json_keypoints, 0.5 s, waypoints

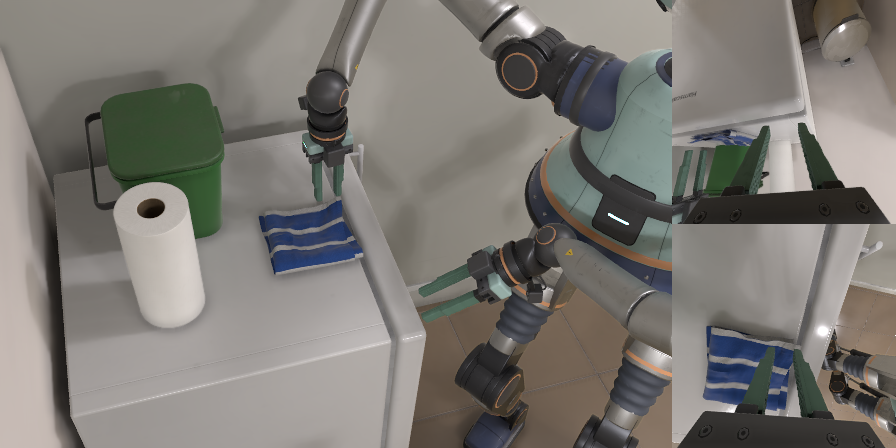R 275 -473 54, 0 1 -100, -88 48 0, 26. L 359 -188 45, 52 -59 -62, 75 66 0, 40. Camera 1081 198 1113, -53 -42 -74, -64 77 1
{"right": {"points": [274.9, -474.3, 174.2, 294.9, -484.5, 54.2, 254.6, -462.5, 54.3]}, "left": {"points": [297.5, -116.3, 119.2, 382.0, -168.0, 45.2, 336.8, -207.3, 45.2]}}

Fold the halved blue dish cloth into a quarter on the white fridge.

{"right": {"points": [277.5, -475.9, 137.9, 296.2, -487.9, 17.8, 258.4, -462.0, 18.0]}, "left": {"points": [298.3, -116.5, 120.1, 382.3, -168.0, 45.3, 337.0, -207.4, 45.7]}}
